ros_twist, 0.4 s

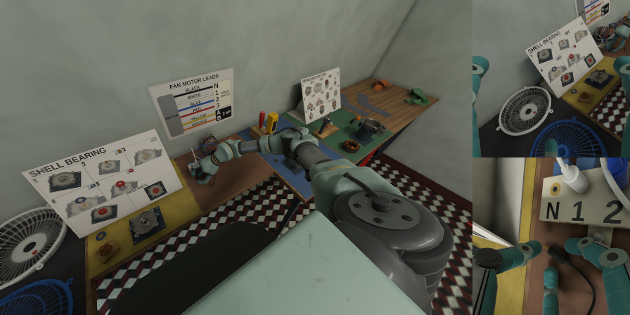R 588 -132 24, 33 58 -74, -36 -65 -67, 34, tips 0 -21 146, 22 13 148, -24 13 149. L 283 511 375, 80 -54 -25, -50 -84 21, 142, tips 0 82 147, 71 -41 147, -71 -41 147. Base. Head -33 48. Camera 89 -41 675, 57 -37 -74, -54 -84 0

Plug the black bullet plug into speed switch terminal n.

right_twist: {linear: {x: -0.001, y: 0.004, z: 0.002}, angular: {x: 0.01, y: -0.01, z: 0.37}}
right_gripper: {position: 0.046}
right_thumb: {thumb_x: 0.000, thumb_y: 0.000, thumb_z: 0.000}
right_index: {index_x: -0.006, index_y: -0.005, index_z: -0.002}
right_middle: {middle_x: 0.009, middle_y: -0.002, middle_z: -0.002}
left_twist: {linear: {x: -0.001, y: 0.000, z: 0.000}, angular: {x: 0.00, y: 0.00, z: 0.00}}
left_gripper: {position: 0.142}
left_thumb: {thumb_x: 0.000, thumb_y: 0.000, thumb_z: 0.000}
left_index: {index_x: 0.000, index_y: 0.000, index_z: 0.000}
left_middle: {middle_x: 0.000, middle_y: 0.000, middle_z: 0.000}
cmd_vel: {linear: {x: 0.000, y: 0.000}, angular: {z: 0.000}}
head: {pan: 0.00, tilt: 0.00}
